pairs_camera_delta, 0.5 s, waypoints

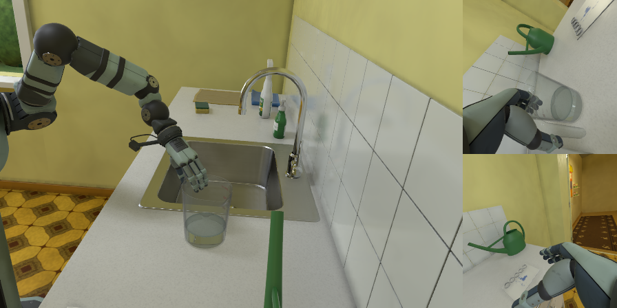R -488 -1 566, 81 43 39, 18 45 -87, 81, tips 13 -10 103, 18 89 104, 3 90 105, -11 90 102. L -104 75 929, 27 88 38, -55 -18 81, 62, tips 13 -2 104, 17 -76 105, 3 -77 105, -10 -77 102. Camera 1487, 7 -91 -42

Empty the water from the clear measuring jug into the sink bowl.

R: position x=+0 y=+0 z=+0 | L: position x=+0 y=+0 z=+0 grip=-18 thumb thumb_x=+0 thumb_y=-9 thumb_z=+0 index index_x=+0 index_y=+10 index_z=+0 middle middle_x=+0 middle_y=+10 middle_z=+0 ring ring_x=+0 ring_y=+7 ring_z=+0
